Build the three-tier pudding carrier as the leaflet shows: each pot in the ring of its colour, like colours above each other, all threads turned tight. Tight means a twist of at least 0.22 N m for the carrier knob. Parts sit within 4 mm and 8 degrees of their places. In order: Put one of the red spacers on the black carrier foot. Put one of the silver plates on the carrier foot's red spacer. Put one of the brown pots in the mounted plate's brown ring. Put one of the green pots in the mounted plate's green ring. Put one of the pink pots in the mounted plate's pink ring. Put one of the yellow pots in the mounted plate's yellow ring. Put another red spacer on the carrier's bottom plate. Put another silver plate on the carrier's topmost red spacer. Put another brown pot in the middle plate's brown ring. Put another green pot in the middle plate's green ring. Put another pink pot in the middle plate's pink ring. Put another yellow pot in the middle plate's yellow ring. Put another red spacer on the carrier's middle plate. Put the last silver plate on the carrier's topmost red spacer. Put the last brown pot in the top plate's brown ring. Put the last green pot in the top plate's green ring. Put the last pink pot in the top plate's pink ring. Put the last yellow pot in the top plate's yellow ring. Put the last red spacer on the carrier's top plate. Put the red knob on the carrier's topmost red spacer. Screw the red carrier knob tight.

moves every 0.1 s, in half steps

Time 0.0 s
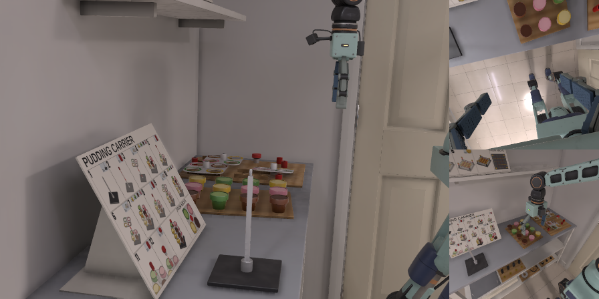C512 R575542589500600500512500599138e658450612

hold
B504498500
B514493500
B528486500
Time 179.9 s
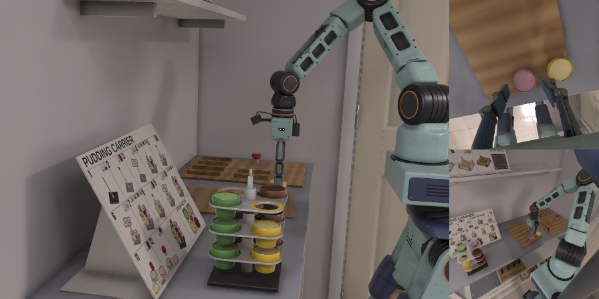C512 R544602625500600500513500599067e605472643

R498536502
R500530500
R498520500
hold
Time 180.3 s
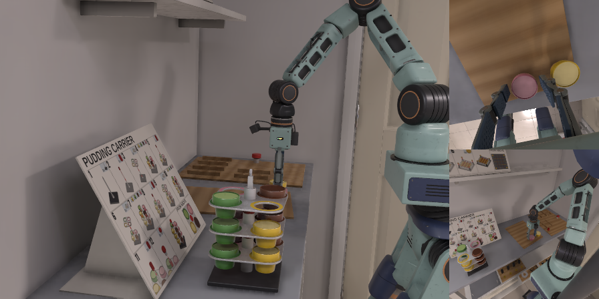C512 R544608626500600500513500599067e601475645

R500502500
hold
R500500500500500500479
hold
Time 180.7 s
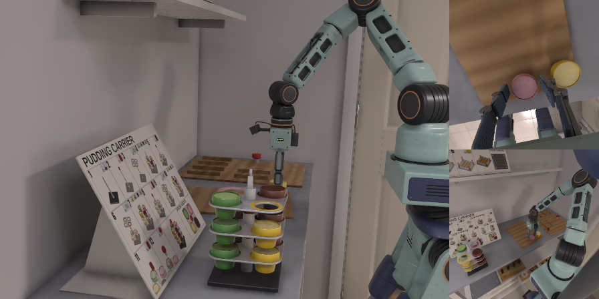C512 R544609626500600500513500599066e601475645

hold
hold
hold
hold
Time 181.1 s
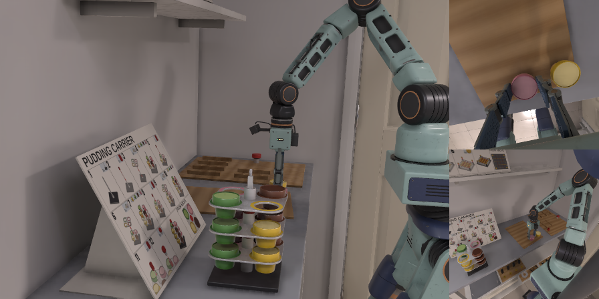C512 R544609626500600500513500599053e601475645

R499490494e504498499
R497472484500500500490e511490492
R489456465e506480478
R479446437e495476466
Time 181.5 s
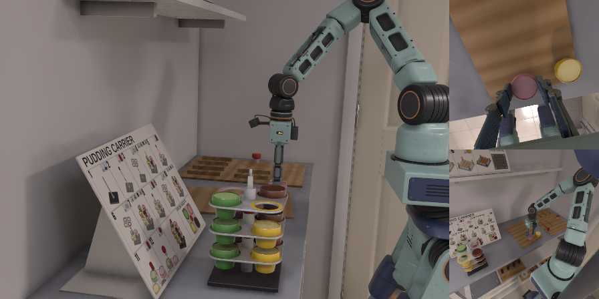C512 R542602620500600500513500599053e603472642

R473446416e484476460
R469450406e475482458
R469456402e472488459
R468458400e468492459
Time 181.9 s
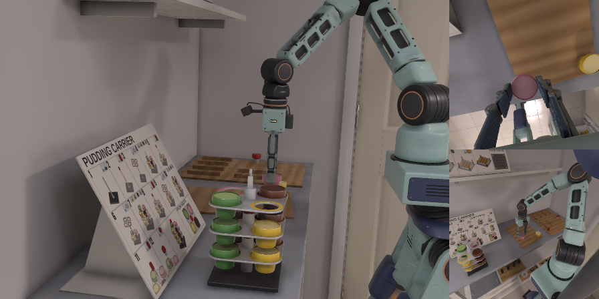C512 R535591599501600501513499599053e598468633

R468460400e466496462
R468460400e462498461
R468462400e462500461
R468462400e461504459
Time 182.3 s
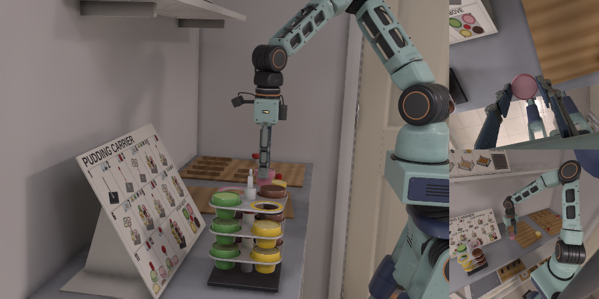C512 R528582577501600501513499599053e589467624

R466462401498502502500e461508457
R469462402e459510457
R469462402
R468462400
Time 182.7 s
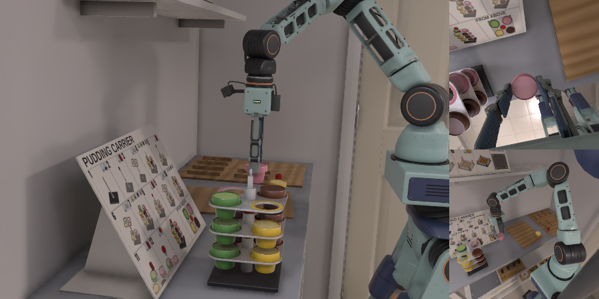C512 R521574556500600500514500599053e580469614

R468460398
R469462402e457522445
R469462402498502500500
R466466401
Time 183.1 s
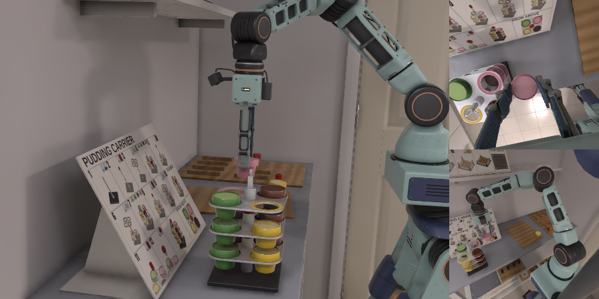C512 R514566534501600500515500599053e571474600

R469472402
R472480408e464536430
R476492427
R485508456
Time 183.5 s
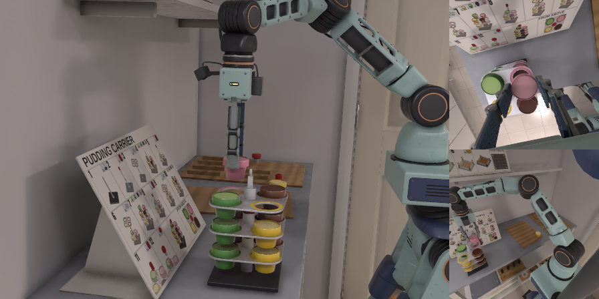C512 R508563516501600501514499599053e563482585

R492512479
hold
hold
hold
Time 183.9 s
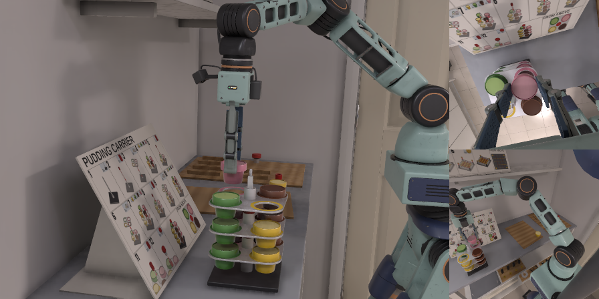C512 R507564515500600500514500599053e562483583

hold
hold
R505516503
R507534505
R505544503
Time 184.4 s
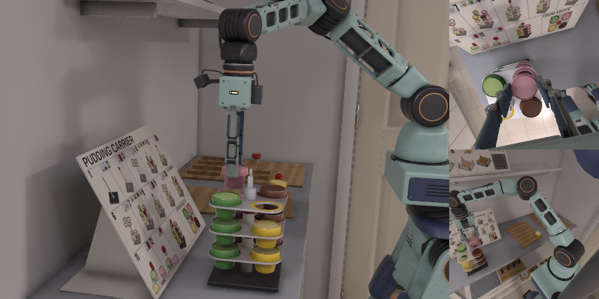C512 R508568515500600500514500599053e561483584

R500544502
R500534500
R500522500500500500514
R500512500
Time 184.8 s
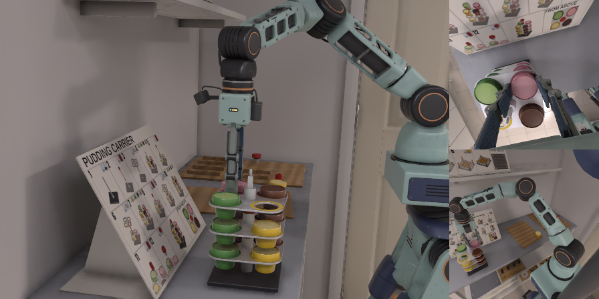C512 R508576515500600500514500599055e560485584

hold
R500500500
R500496500
R503480504e502496510
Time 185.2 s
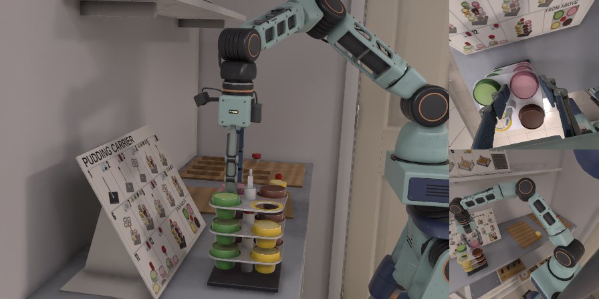C512 R508576515500600500514500599067e560485584

R507464513
R522458540
R539462566
R549484582
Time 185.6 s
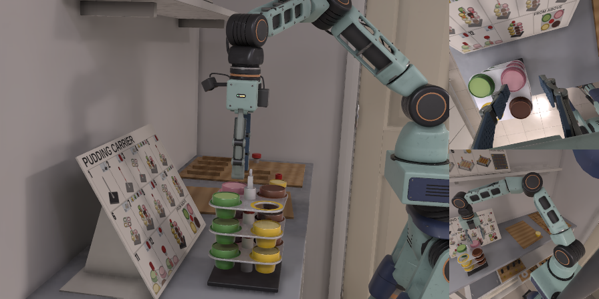C512 R513568523500600500515500599067e566478591

R552506590e552456569
R553522592e550466568
R549526592
R545528593502498498500
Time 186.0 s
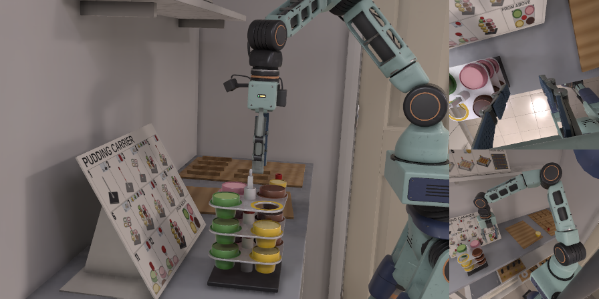C512 R524571543499600500515500599067e578469606

R541528594
R535530597e548484550
R531530598e545490550
R527528599e543490544
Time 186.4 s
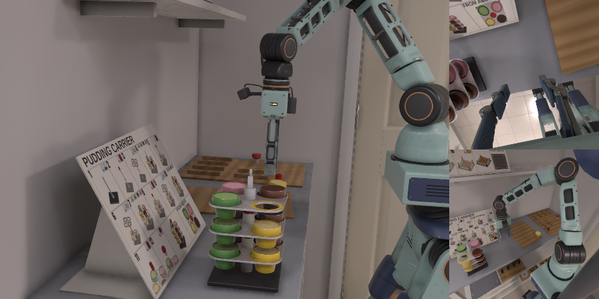C512 R533577565500600500514500599067e590464617

R524528601e543492541
R520528602e539498541
R518528602e536502540
R516528601e532506539
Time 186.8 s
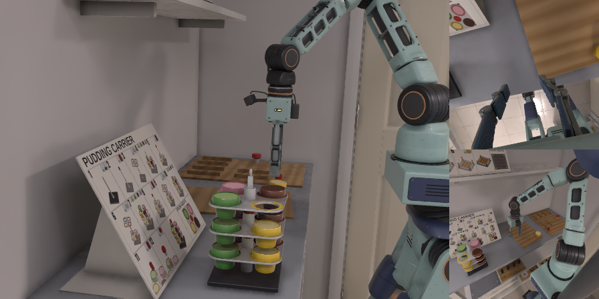C512 R537583587500600499514501599067e599464626

R514528605502498500500e530508541
R514528603e528512541
R514528603e528514539
R514526603e526516540
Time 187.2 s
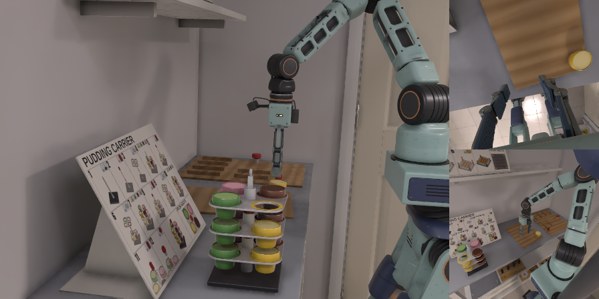C512 R541590610500600499513501599067e606466636

R514526603e524518540
R514528603502500500500e524522540
R514528601e524524538
R512524593e521524537
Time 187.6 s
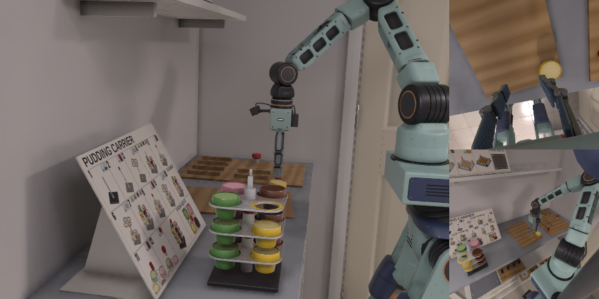C512 R544596632500600499513501599067e612471645

R510520584
R510516561
R505510538
R501504516
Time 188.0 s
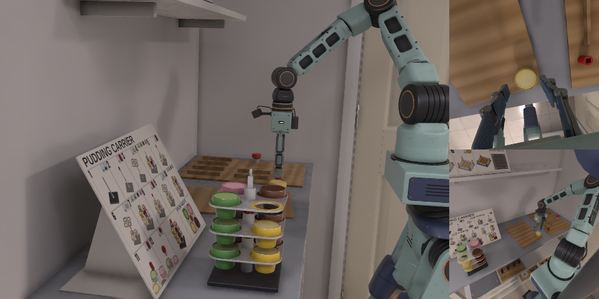C512 R546600646500600499513501599067e615475651

hold
hold
hold
R500510500
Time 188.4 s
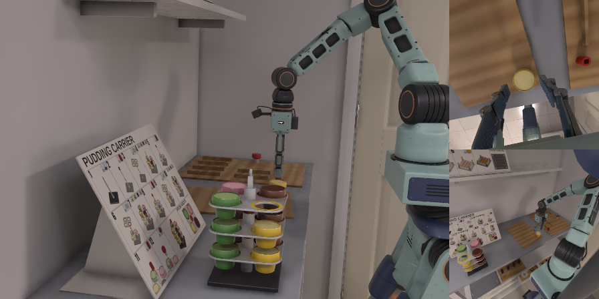C512 R546600646500600500513500599067e615475651

R498522500
R498532500
R498536500
R498528500
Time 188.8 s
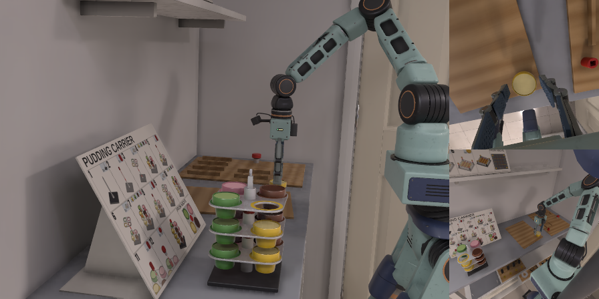C512 R545606647500600500513500599067e611478653

R500518500e494514509
R500508500
hold
hold
R500500500500500500479
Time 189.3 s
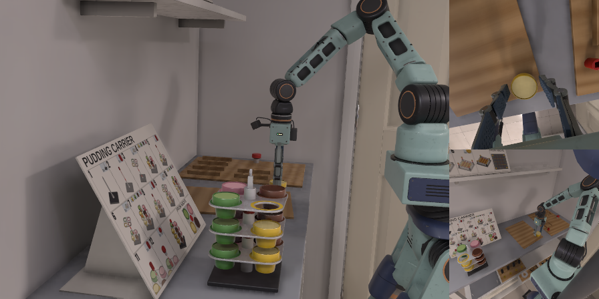C512 R545609647500600500513500599067e611480654

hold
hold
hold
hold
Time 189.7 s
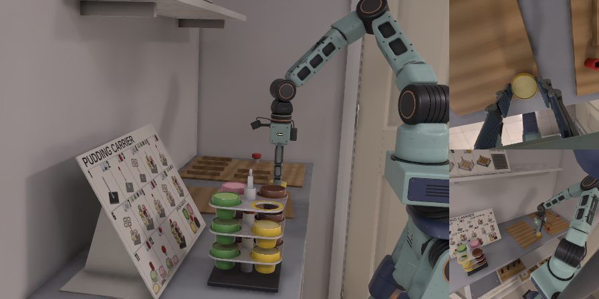C512 R545609647500600500513500599053e611480654

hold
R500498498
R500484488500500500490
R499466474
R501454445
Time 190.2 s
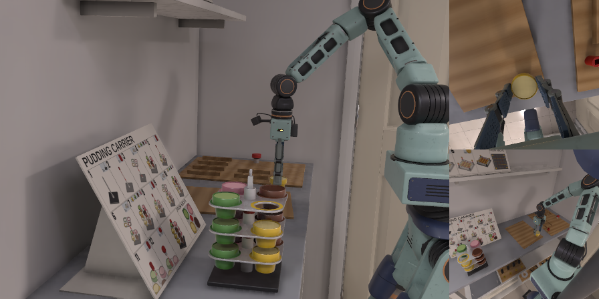C512 R545604642500600500513500599053e611477652

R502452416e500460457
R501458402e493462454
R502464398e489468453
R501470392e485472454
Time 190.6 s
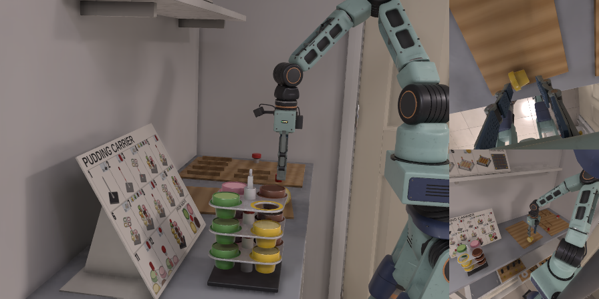C512 R546595621500600501513499599050e610468641

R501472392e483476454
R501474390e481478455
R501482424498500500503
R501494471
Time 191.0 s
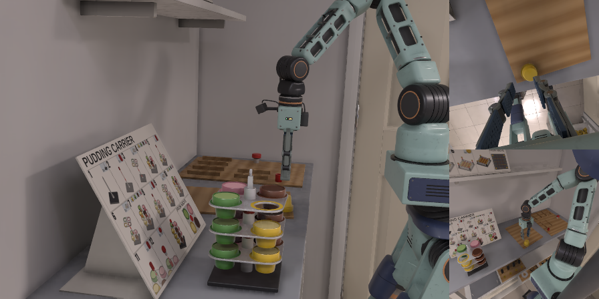C512 R546590602500600501513499599045e607463631

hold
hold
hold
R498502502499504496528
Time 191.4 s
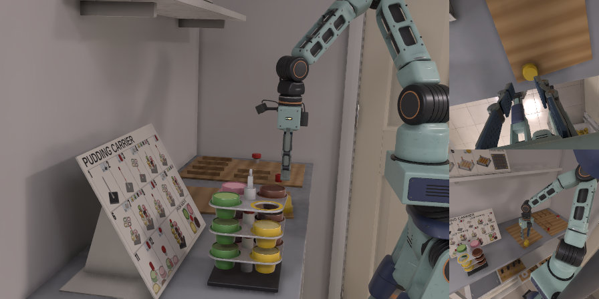C512 R546590602500600500513500599048e607463631

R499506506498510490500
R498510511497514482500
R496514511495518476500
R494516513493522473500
